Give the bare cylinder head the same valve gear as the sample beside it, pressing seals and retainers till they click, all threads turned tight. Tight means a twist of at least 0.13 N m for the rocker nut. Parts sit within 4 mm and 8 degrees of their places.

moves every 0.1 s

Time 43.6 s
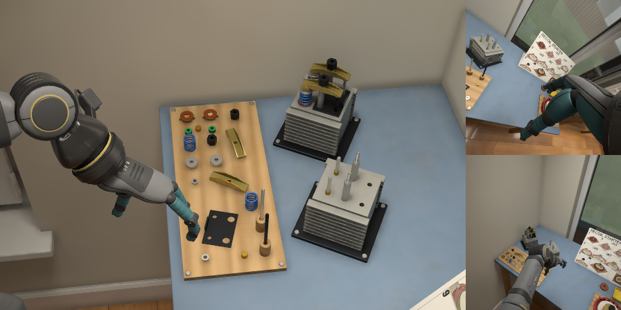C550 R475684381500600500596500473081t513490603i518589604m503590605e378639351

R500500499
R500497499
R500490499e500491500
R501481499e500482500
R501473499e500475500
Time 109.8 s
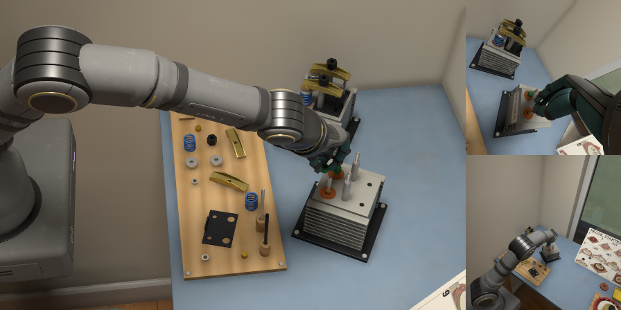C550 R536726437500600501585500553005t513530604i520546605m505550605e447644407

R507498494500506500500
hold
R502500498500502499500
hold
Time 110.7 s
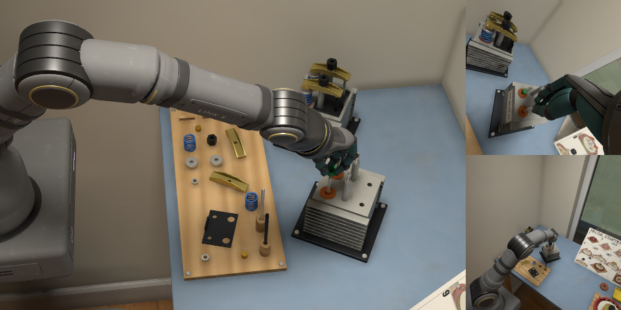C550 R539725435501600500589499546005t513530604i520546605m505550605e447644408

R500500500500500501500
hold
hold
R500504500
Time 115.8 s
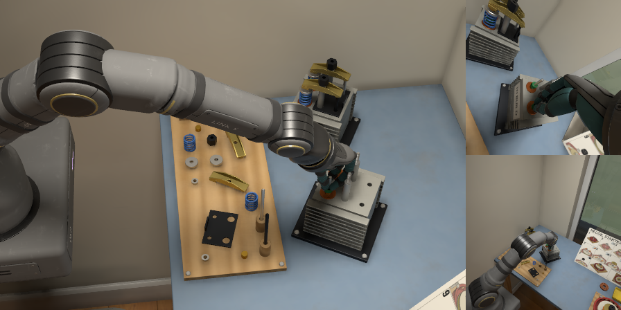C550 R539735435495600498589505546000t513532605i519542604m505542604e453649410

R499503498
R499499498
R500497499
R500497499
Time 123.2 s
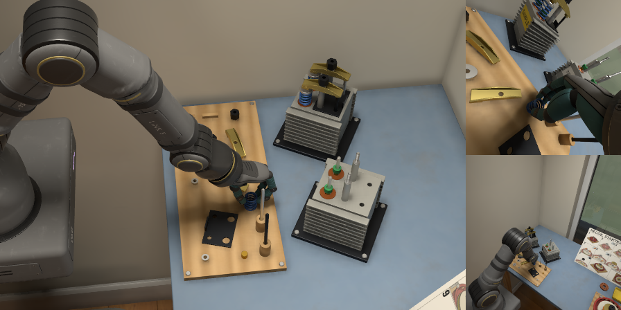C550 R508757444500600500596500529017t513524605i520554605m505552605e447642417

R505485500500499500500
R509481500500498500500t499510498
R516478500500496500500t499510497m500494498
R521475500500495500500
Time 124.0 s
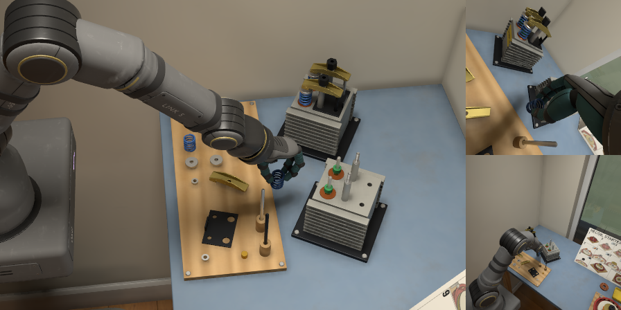C550 R521740444500600500592500539017t513524604i520554605m506553606e443639414

R538461501500492500500
R536462501500492500500
R533466501501492500500
R530470500500493500500
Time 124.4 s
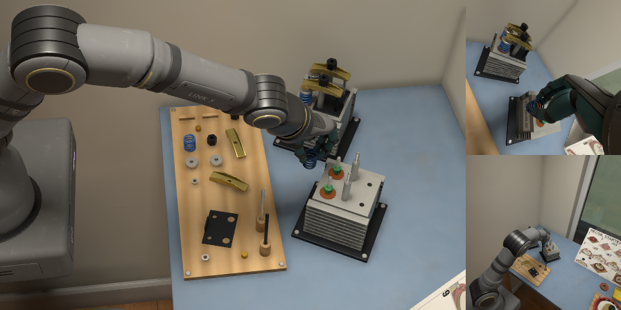C550 R534726445500600500588500548017t513524604i520554605m506552606e446642412

R527478500500494500500
R524486500500495499500
R519494500500496499500
R513500500
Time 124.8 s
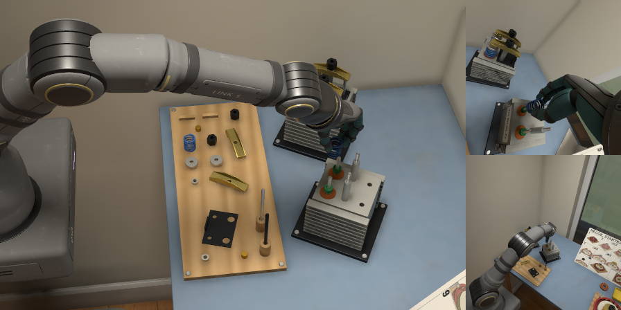C550 R543720444500600500584500554017t513524604i520554605m506552606e451646411

R507502501500498500500
R503502500
R501500500
hold
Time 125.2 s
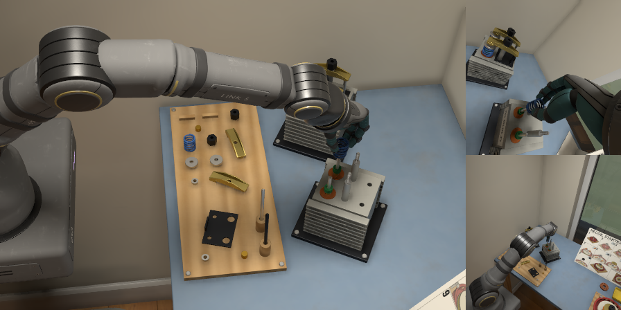C550 R544721445500600500583500555017t513524604i520554605m506552606e452648411

hold
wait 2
R500503500499500498500
R500507501498500497500
R500509501
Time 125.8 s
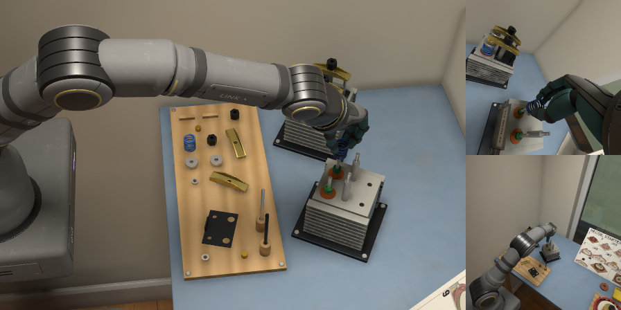C550 R545722445502600498583499555017t513524604i520554605m506552606e452648411

R500508500
R500508499
R500510499
R500515500
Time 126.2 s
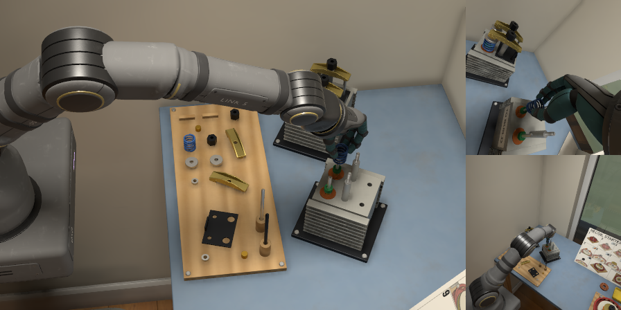C550 R545726445503600498583499555017t513524604i520554605m506552606e453649411

R500518500
R500518500m499492496
R499516500
R500512500
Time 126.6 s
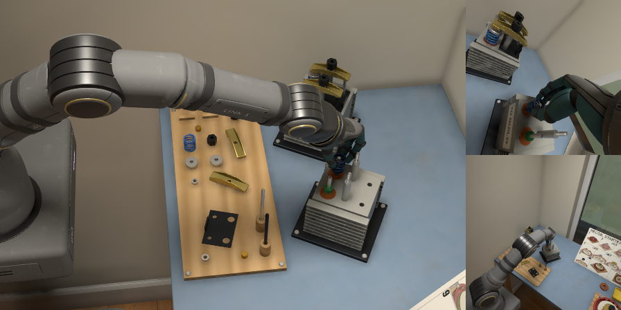C550 R544732445502600498583499555017t513524604i520554605m505552605e455651411

R500508500
R500505499
hold
R500501499
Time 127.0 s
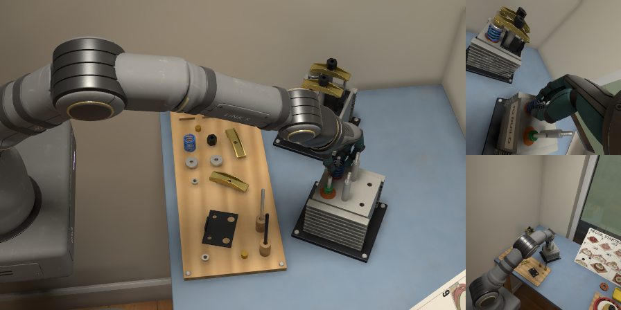C550 R544734445503600498583499555017t513524605i520554605m505552605e456652411

hold
hold
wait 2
R500499500
hold
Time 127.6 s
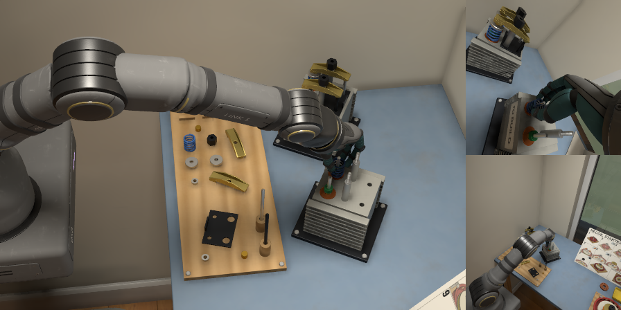C550 R544734445502600498583499555017t513524605i520554605m505552605e456652411

hold
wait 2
R500500500
hold
hold
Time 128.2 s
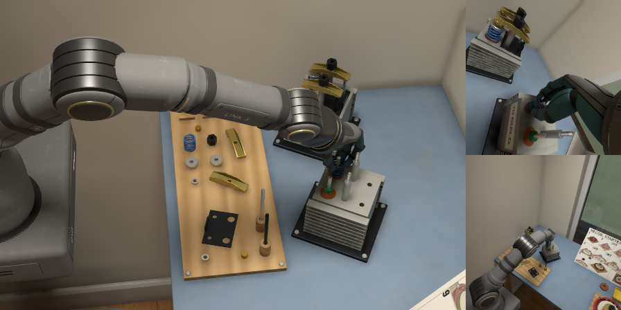C550 R544734445503600498583499555017t513524605i520554605m505552605e456652411

hold
hold
Rt500507498i500498499m500496498
Rt500501500i500499500m500499500
Rt500499500i500501500m500501500
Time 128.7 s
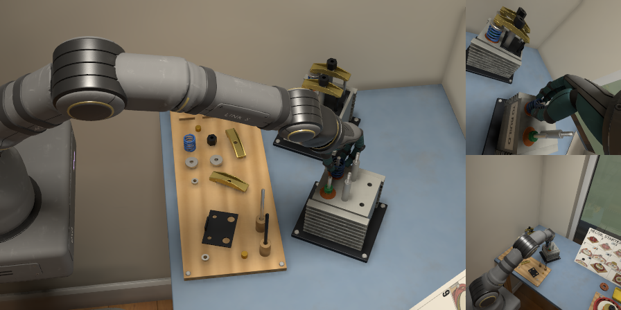C550 R544734445503600498583499555019t513522605i520554605m505553605e456652411

Rt500499500i500502500m500501500
Rt500498500i500503500m500502500
Rt500498500i500503500m500503500
Rt500497500i500503500m500504500
Rt500498500m500504500
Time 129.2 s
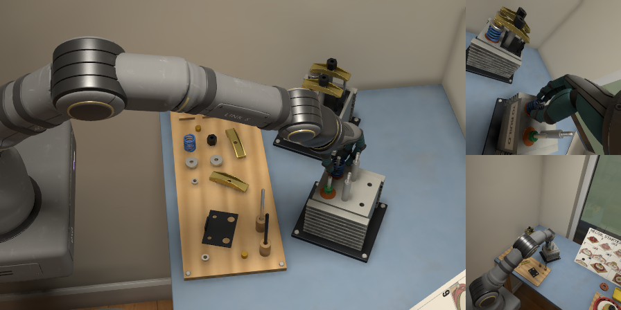C550 R544734445502600498583499555024t513520605i520557605m505556605e456652411

hold
Ri500501500
Rm500501500
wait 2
Rt500506500i500496500m500495500
hold
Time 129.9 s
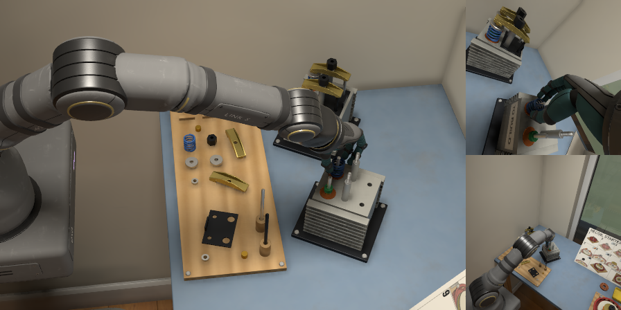C550 R544734445502600498583499555026t513520605i520558605m505558605e456652411

Rt500506500i500496500m500495500
Rt500503500i500496500m500495500
Rt500500499i500495500m500499500
Rt500504499i500499500m500499499
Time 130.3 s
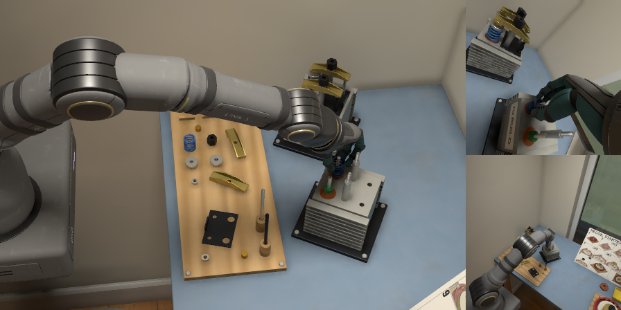C550 R544734445503600498583499555019t513523605i520554605m505554606e456652411

Rt501508498i499499499m500498498
Ri499501499m500498499
Rt501506499i499499500
Rt500505499i500498500
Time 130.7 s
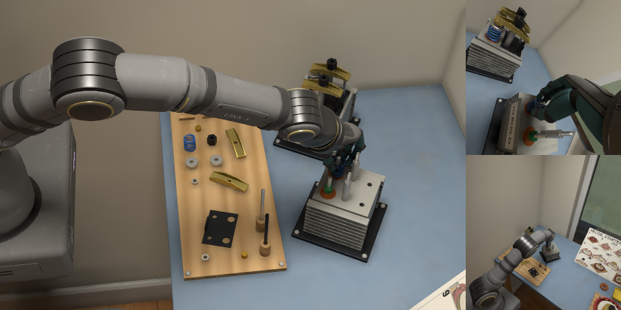C550 R544734445502600498583499555018t513524604i520556605m505554605e456652411

hold
hold
R499500499
R498500499
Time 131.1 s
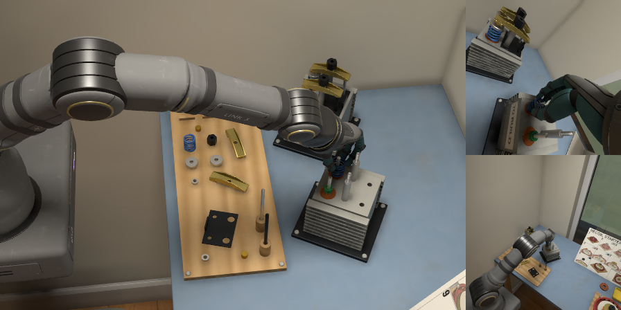C550 R544734445503600498583499555018t513524605i520555606m505554605e456652411

hold
Rm500497499
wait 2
Ri499497499
hold
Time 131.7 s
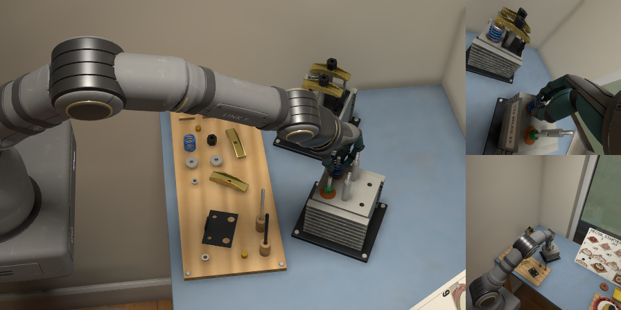C550 R544734445503600498583499555018t513524605i520555605m505554605e455652411

hold
Ri500498499
Rt500502500i500499500m500499500
Rt500499500i500501500m500501500
hold
Rt500498500i500502500m500502500
Rt500498500i500503500m500503500
Rt500496500i500504500m500504500
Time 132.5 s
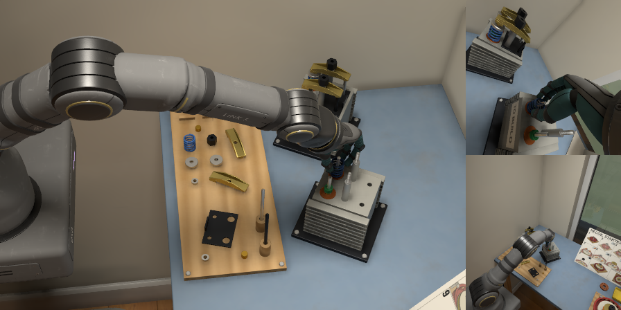C550 R544734445503600498583499555022t512522605i520557605m505556605e455652411

Rm500504500
hold
hold
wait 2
R500493499t500497500i500503500m500503500
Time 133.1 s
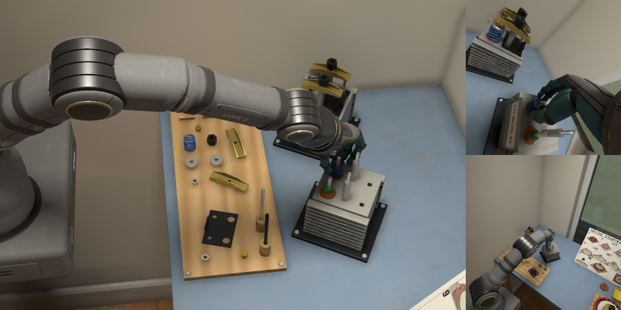C550 R544734445503600498583499555029t512519605i520560605m505560606e455652411

R500486499
R500476499
R498470501
R488474506500499500500
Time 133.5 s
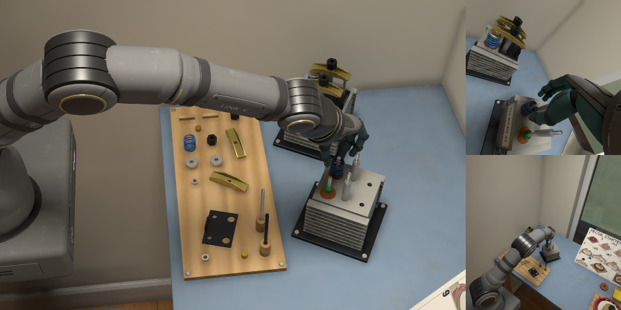C550 R544727445503600498583499555034t512516605i520563605m506563606e453649411

R476484512
R463501518500498501500
R454514523500497501500
R449522526500496501500
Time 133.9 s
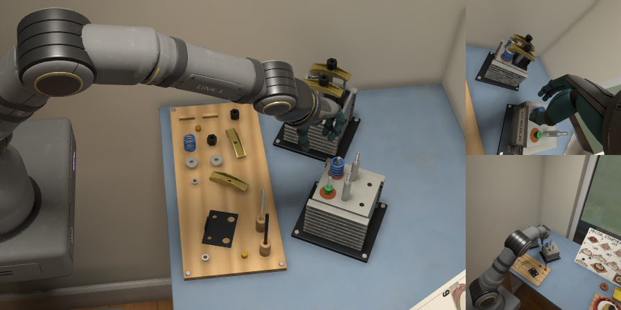C550 R533726451502600498582499557034t512516605i520563605m506563606e446642412

R448524526501496501500
R449524526501497501500
R449524525501497501500
R449524526500497501500
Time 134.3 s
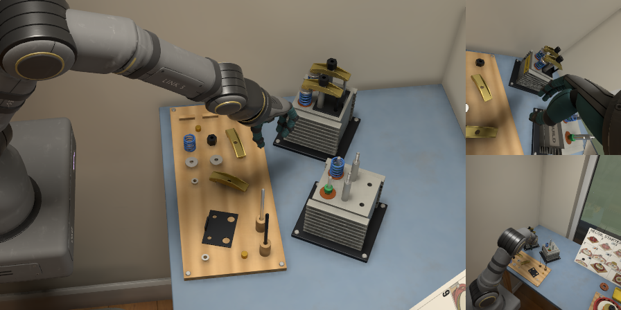C550 R514734461502600499580499560035t512516605i520563605m506563606e441637415

R449524526500496501500
R450523525500496501500
R452523524501497501500
R456520522501497501500
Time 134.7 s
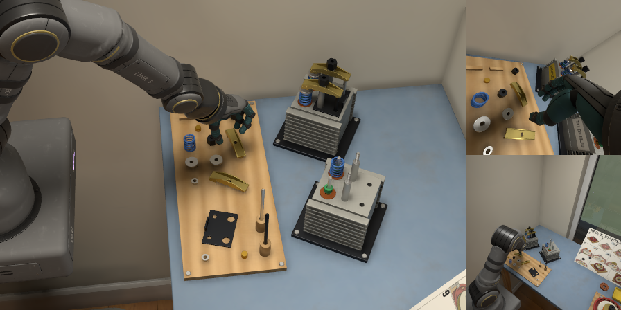C550 R496743470502600499577499564035t512516605i520563605m506563606e438635420

R460519520
R467516517500498501500
R472513514500498501500
R480510510
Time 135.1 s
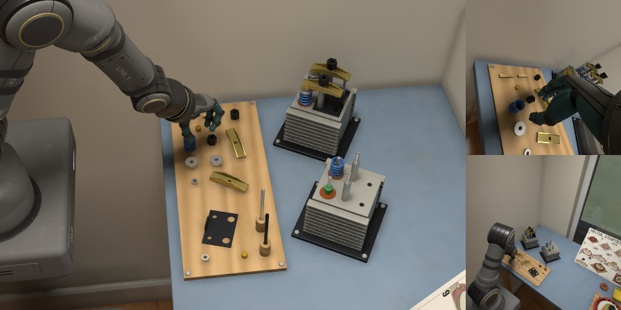C550 R483749477501600500575500566035t512516605i520563605m506563606e438635426

R486507506
R492504503500499501500
R496502502
hold
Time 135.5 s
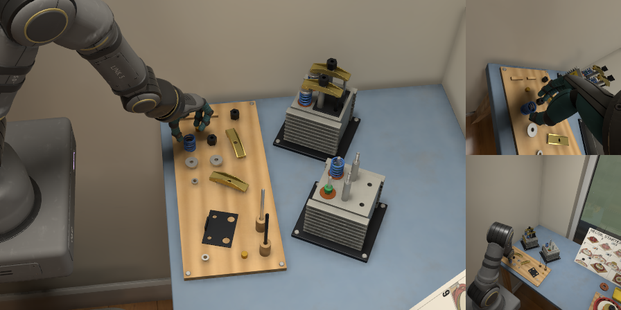C550 R479751479500600500575500567035t512516605i520563605m506563606e438636428

R500500500501500500500
hold
hold
hold
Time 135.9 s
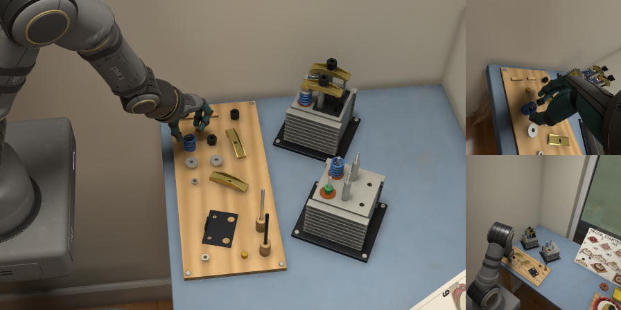C550 R479751479500600500575500566035t512516605i520563605m506563606e439636428

R501504500
R501509500
R501512500
R500512500
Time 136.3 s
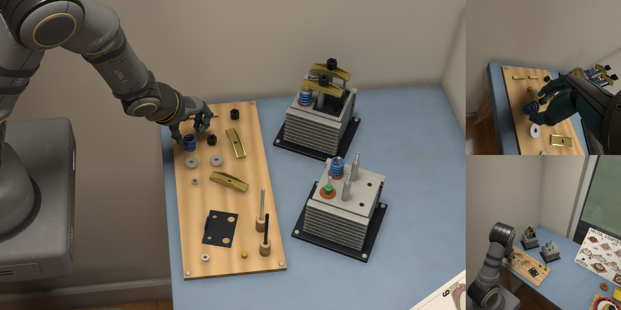C550 R479754479500600500575500567035t512516605i520563605m506563606e441638428

R500510499
R500508499
hold
hold
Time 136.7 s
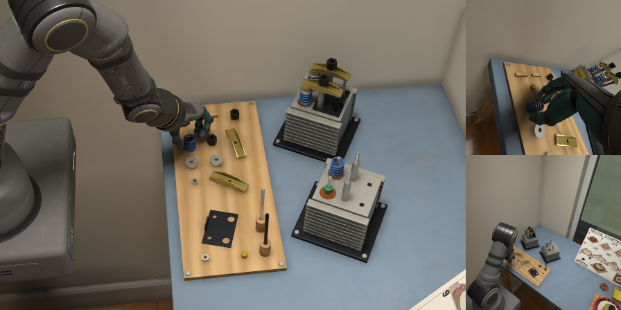C550 R479757479500600500575500567035t512516605i520563605m506563606e444640429

hold
R500500500t500504500i500497500m500497500
Rt500507500i500495500m500494500
Ri500495500
Rt500506500i500495500m500494500
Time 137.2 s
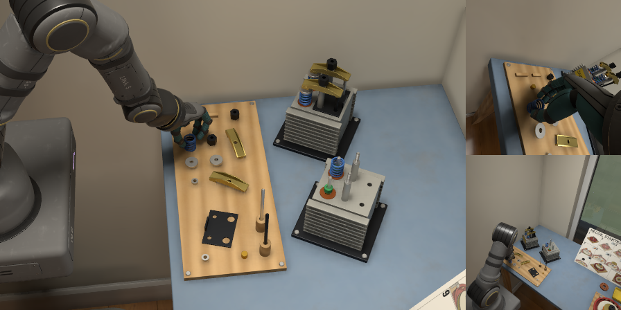C550 R479757479500600500575500567024t512522605i520558605m506558606e444640429

Rt500505500i500495500m500494500
Rt500505500i500495500m500494500
Rt500500499i500495500m500499500
Rt501504499i500499500m500498499
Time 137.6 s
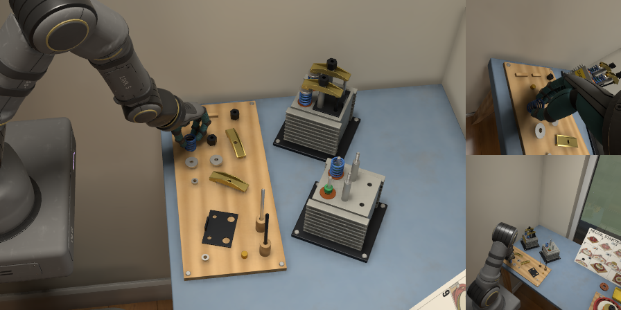C550 R479757479500600500575500567019t512523605i520554606m506555606e444640429

Rt501509498i499498499m500496498
Rt501512497i499497499m500495498
Rt501509498i499497499
Rt500509498i499496499
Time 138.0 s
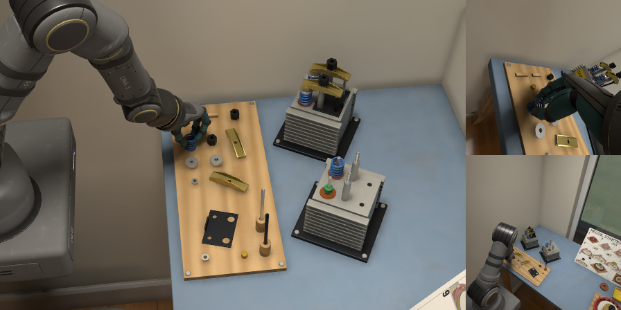C550 R479757479500600500575500567017t513525605i520555606m506554606e444640429

hold
hold
R501495499
R502490498
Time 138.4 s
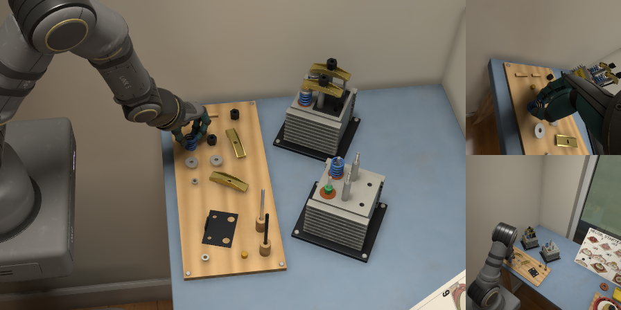C550 R479757479500600500575500567017t513525605i520555606m506554606e444640429

R507486494500501500500
R514484489
R521483484500502500500
R527483480500502500500
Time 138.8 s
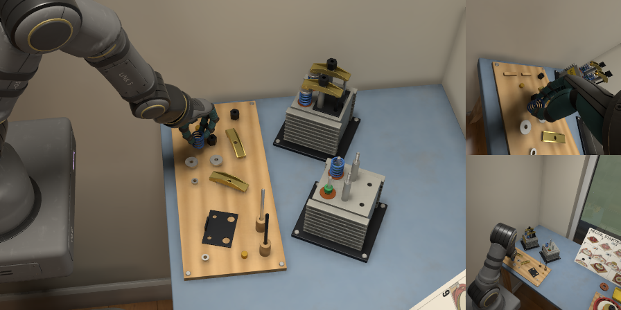C550 R484751475500600500576500565017t513525605i520555606m506554606e440637426

R533481476500503500500
R538479473500504500500
R542477469500504500500
R544475467500504500500
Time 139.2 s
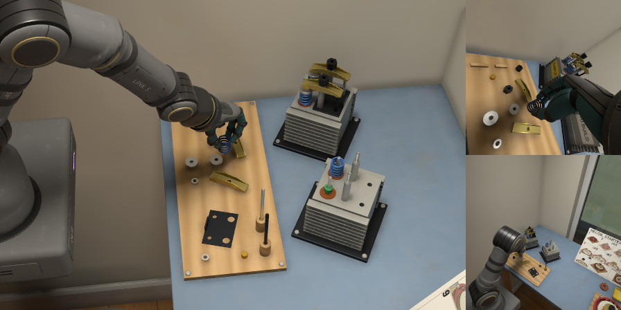C550 R498743465500600500578500562017t513525605i520555606m506554606e439636418

R546475465500504500500
R547474466500504500500
R547474466500504500500
R546474466500505500500t500509497i500495499m499495498
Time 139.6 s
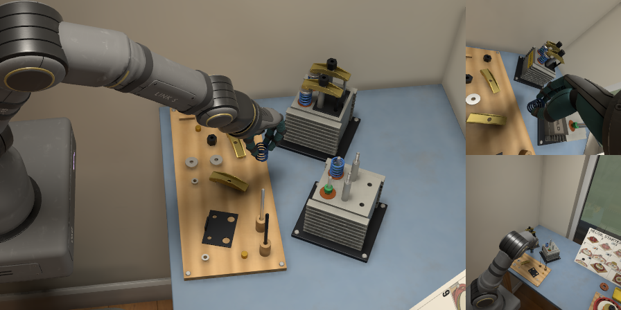C550 R514734453500600500581500558017t513525605i520555606m506554606e440638409

R545475466500505499500t500511497m499494498
R544476468500504499500i499494498
R540477471500504499500t500511497
R536480473500503500500
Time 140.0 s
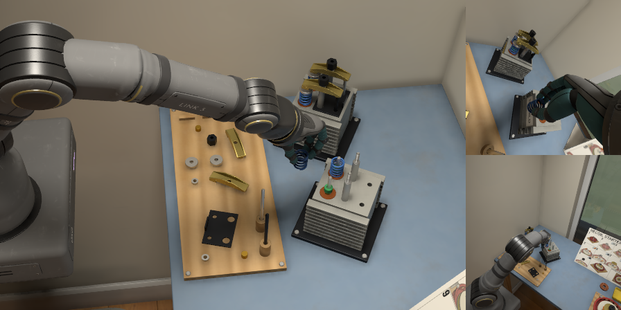C550 R529725442500600500584500554017t512525605i520554605m505554606e443641405

R530484477500503500500
R526487481500502500500
R519492486500502499500
R514495490
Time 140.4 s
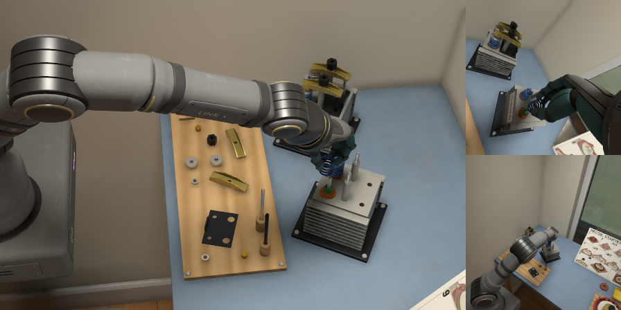C550 R538721435500600500586500551017t512525605i520554605m505554606e446644403

R508498494
R505498497500501500500
hold
hold
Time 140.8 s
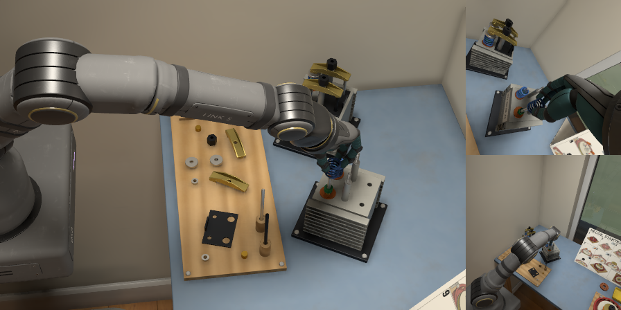C550 R540721434500600500586500550017t512525605i520554605m505554606e447645403

hold
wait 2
R499504500
R499507501
R499509501
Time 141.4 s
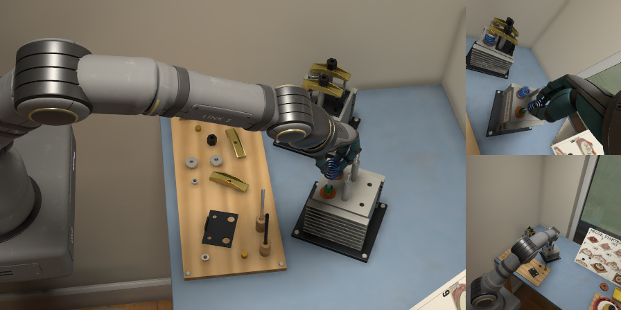C550 R539722434500600500586500550017t512525605i520554605m505554606e447645403

R500507500
R499508499
R500511499
R500515500
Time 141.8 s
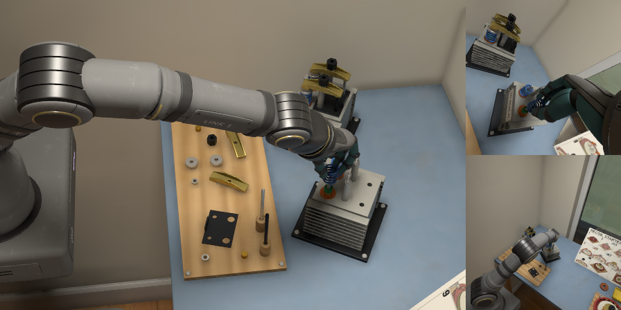C550 R539725434500600500586500550017t512525605i520554605m505554606e448646402

R500518500
R500518500
R500516500
R500512500
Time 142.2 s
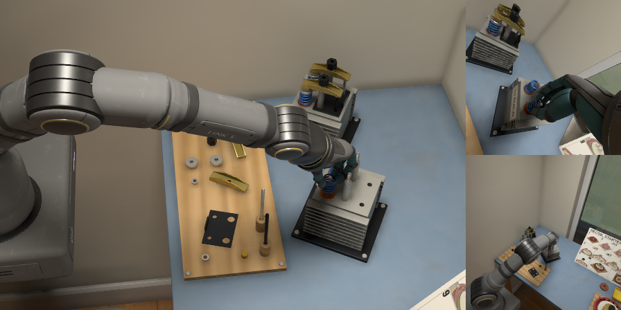C550 R539732434500600500586500550017t512525605i520554605m505554606e450649402

R500508500
R500505500
R500503500
hold
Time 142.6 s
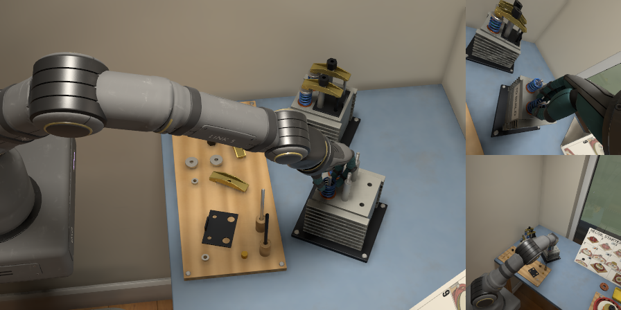C550 R539734435500600500586500550017t512525605i520554605m505554606e451650402

hold
hold
hold
Rt499511497
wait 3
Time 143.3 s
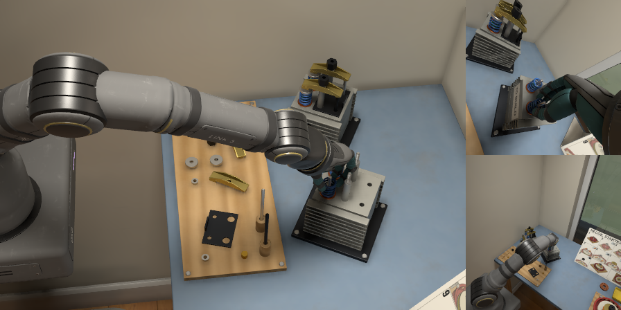C550 R539734435500600500586500550017t511525605i520554605m505554606e451650402

R500499499
hold
hold
hold
R500500500
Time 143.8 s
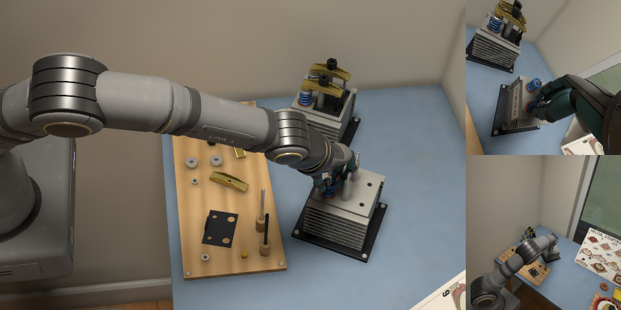C550 R539734434500600500586500550017t511525605i520554605m505554606e451650402

hold
hold
Rt502511497m500493497
Rt501509498i500496499m500495498
